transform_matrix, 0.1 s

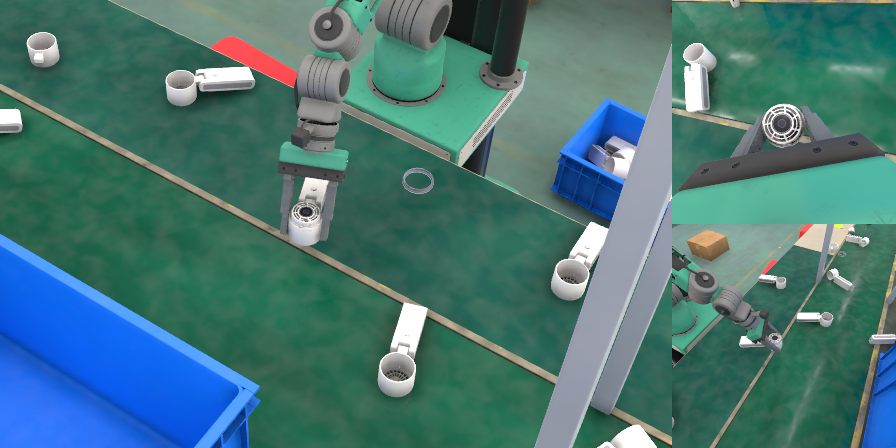R 555 82 79, 54 22 -81, 39 -92 1, 58. Camera 1594 757 1556, -56 -33 -76, -54 84 3
matrix: 0.744 0.394 0.539 0.555 0.325 -0.919 0.223 0.082 0.583 0.010 -0.812 0.079; gripper: 0.058

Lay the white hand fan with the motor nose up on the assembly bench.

matrix: 0.748 0.410 0.521 0.501 0.336 -0.912 0.235 0.087 0.572 0.000 -0.821 0.079; gripper: 0.048
